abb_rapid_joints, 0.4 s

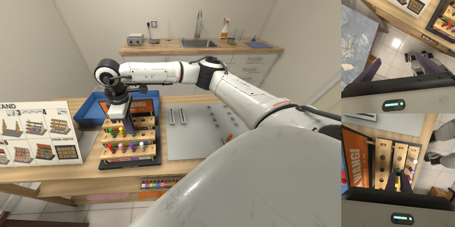R joints 85 26 -82 92 -95 95 7, 480 -95 155, 0 0 -100, -85 53 0, 15. L joints 115 67 -87 110 -71 111 -133, 380 330 324, 0 0 -100, 0 -100 0, 128. Torso joints 385. Base. Head -37 45. Camera 135 -49 557, 56 -43 -71, -60 -80 0
T_ROB_R: MoveAbsJ [84.8,25.8,-82.3,91.6,-94.6,95.4,7.5], vmax, fine, tool0;
T_ROB_R: g_MoveTo 14.6;
T_ROB_L: MoveAbsJ [115.3,67.1,-87.1,109.9,-70.9,110.8,-133.4], vmax, fine, tool0;
T_ROB_L: g_MoveTo 128.0;
Set_torso [385.2];
Set_base [0.0,0.0,0.0];
Set_head [-37.1,45.0];

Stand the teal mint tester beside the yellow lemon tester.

T_ROB_R: MoveAbsJ [84.7,25.8,-82.4,91.6,-94.6,95.3,7.5], vmax, fine, tool0;
T_ROB_R: g_MoveTo 29.6;
Set_base [-0.2,0.0,0.0];
